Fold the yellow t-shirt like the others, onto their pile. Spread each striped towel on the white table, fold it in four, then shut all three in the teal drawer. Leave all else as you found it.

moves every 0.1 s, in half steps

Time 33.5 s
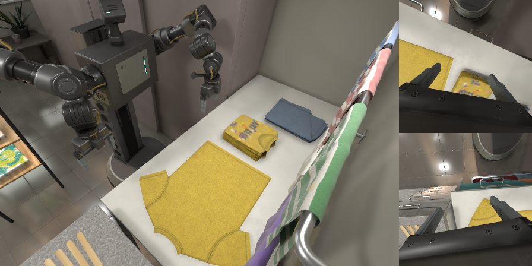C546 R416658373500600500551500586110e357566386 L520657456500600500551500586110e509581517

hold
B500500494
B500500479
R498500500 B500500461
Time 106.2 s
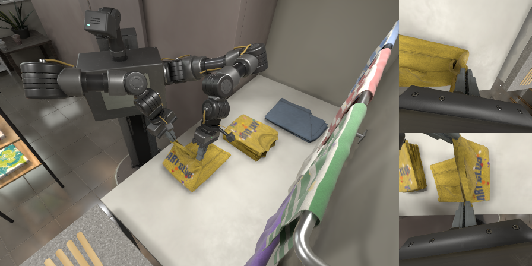C546 R482661403535593508443528423003e398581380 L509663380478594474440466428003e558592448

R538508540 L537510538493500505500
R528508530503500496500 L528510528495500503500
R516504517 L514506516
hold
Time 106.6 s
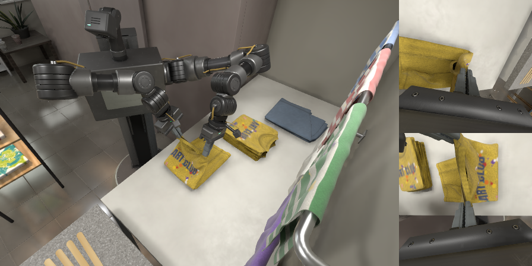C546 R487663408536593509444530423003e403583382 L514665385476593471440462429003e564596457

hold
hold
L500500500
hold
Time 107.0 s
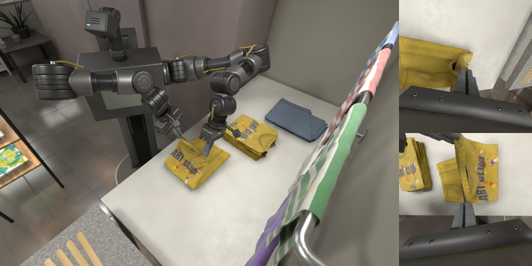C546 R487663408536593509444530423003e403583382 L514665385476593471440463429003e564596457

hold
R498500498 L496500497 B500500501
R496500497 L496500497500502500500 B500500502
L496498497 B500500504
R496500497 L497498495 B500500506
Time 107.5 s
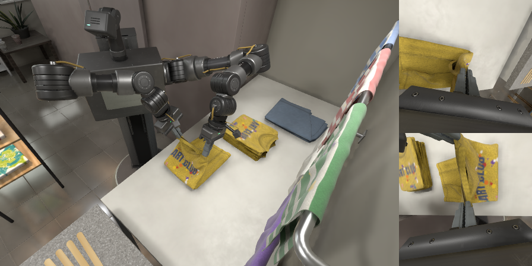C546 R487663408536593510444530423003e403583382 L514665385476593472440463429003e564596457

R496500497500502500500 L495500495 B500500507
R495500495 L493500493500502500500 B500500508
R493500495500504500500 L491500491 B500500509
R491500493 L488498488500504500500 B500500510
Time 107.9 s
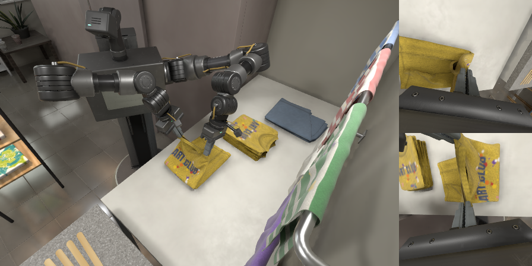C546 R488663409536593510445530422003e405583381 L515665386476593471441463428003e564596459

R489500490500504500500 L486500488 B500500512
R488498488500504500500 L484500485498504500500 B500500513
R486498488500506500500 L482500483498504500500 B500500514
R484500487500506500500 L481500481500506500500 B500500515
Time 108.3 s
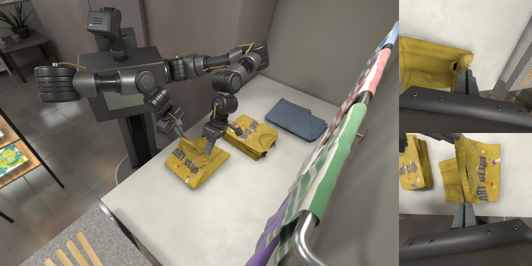C546 R488663409536593510445530422003e407583380 L516665387477593471442463428003e563595461

R482500485500506500500e483494493 L479498481500506500500e485490478 B500500516
R482500483500506500500e481494493 L477498478500508500500e483490475 B500500517
R480498483500506500500e479494491 L475498476498508500500e484490473 B500500518
R480500483502508500500 L474500474500508502500 B500500518
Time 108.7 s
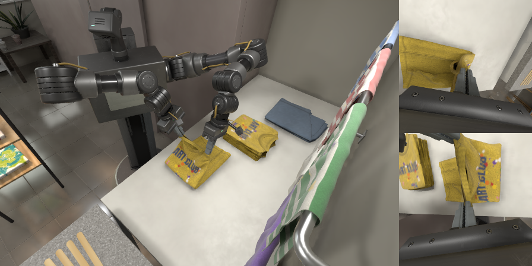C546 R489663410536593510446530421003e408582378 L517665388477593471442463428003e562594463

R479500481500508500500 L472500474500506502500 B500500520
R477502478500508500500 L470500471500508500500 B500500521
R477500478500508500500 L470500471500508500500 B500500521
R475500478500508500500 L468500469500510500500 B500500522
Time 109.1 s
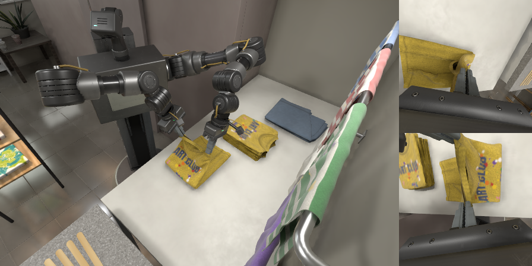C546 R489663410536593511446530421003e411582374 L517665388477593471443463427003e560593465

R473498476500510500500 L467500467498510500500 B500500523
R473500476500510500500 L467500467498510500500 B500500523
R473500476500510500500 L467500467500508500500 B500500523
R473500476500510500500 L465498466500510500500 B500500524
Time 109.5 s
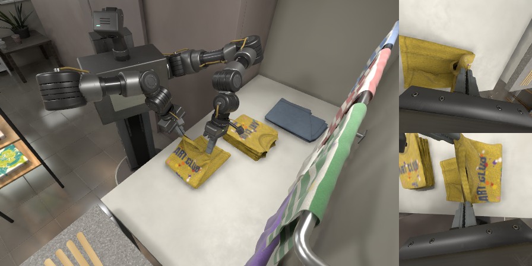C546 R490663411536593511447530421003e414582371 L518665389477593471443463427003e557593467

R472498474500510500500 L463498464500510500500 B500500525
R472500474500510500500 L463498464498510500500 B500500525
R472500474500510500500 L461500462500510500500e472492457 B500500525
R470500473500510500500 L461500462500512500500 B500500526
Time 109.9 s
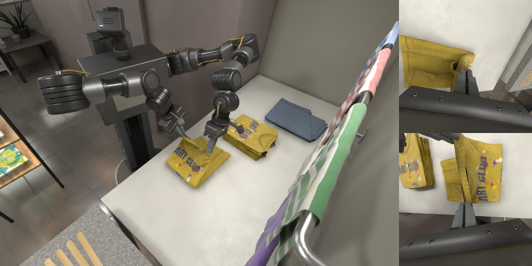C546 R490663411536593511447530421003e417582367 L518665389477593470443463427003e554592469

R470498473500510500500e468492487 L461500462500512500500 B500500525
R468500471500512500500 L461500462498510500500 B500500526
R470500473500512502500 L461500462498510500500 B500500525
R470500471500512502500 L462498460498510500500 B500500525
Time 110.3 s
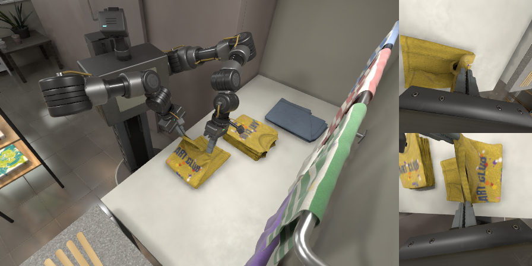C546 R490663411536593511447530421003e420581364 L518665389477593470443463427003e550591470

R470500471500510500500 L460500460500512500500 B500500525
R470500471500510500500 L459500462500512500500 B500500525
R470500471500512500500 L461500462500512500500 B500500525
R470498473500512500500 L463498462500510500500 B500500524
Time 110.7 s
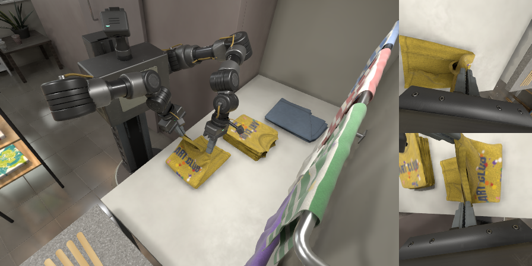C546 R490663411536593511447530421003e423581361 L518665389477593470443463427003e546592471

R470500473500510500500 L463500462500510502500 B500500524
R470500473500510500500 L461500464500510502500 B500500523
R472500474500510500500 L463500464500510500500 B500500523
R471500475500510500500e470492487 L463498464498510500500 B500500522
